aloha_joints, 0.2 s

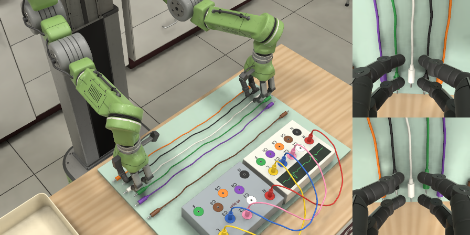R joints 8 -9 75 35 45 -125 36, 525 -257 51, 0 2 -100, 100 0 0, 17, tips 19 -16 146, 18 16 146, -18 17 147, -18 -16 146. L joints 5 -6 62 49 50 -133 44, 529 235 50, 0 -2 -100, -100 -1 0, 17, tips 18 17 146, 18 -16 147, -18 -17 147, -18 17 147. Torso joints 781. Base. Camera 1128 -628 1082, -50 44 -75, 67 75 -1
[0.095, -0.097, 1.079, 0.860, 0.879, -2.328, 0.775, 0.13, 0.018, 0.017, 0.146, 0.018, -0.016, 0.147, -0.018, -0.017, 0.147, -0.018, 0.017, 0.147, 0.143, -0.163, 1.307, 0.609, 0.786, -2.187, 0.628, 0.13, 0.019, -0.016, 0.146, 0.018, 0.016, 0.146, -0.018, 0.017, 0.147, -0.018, -0.016, 0.146, 0.781, 0.000, 0.000, 0.000]

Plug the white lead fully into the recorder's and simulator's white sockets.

[0.095, -0.096, 1.078, 0.860, 0.878, -2.327, 0.775, 0.13, 0.018, 0.017, 0.146, 0.018, -0.016, 0.146, -0.018, -0.017, 0.147, -0.018, 0.017, 0.147, 0.144, -0.161, 1.305, 0.608, 0.786, -2.186, 0.629, 0.13, 0.019, -0.016, 0.146, 0.018, 0.017, 0.146, -0.018, 0.018, 0.147, -0.018, -0.016, 0.146, 0.781, 0.000, 0.000, 0.000]
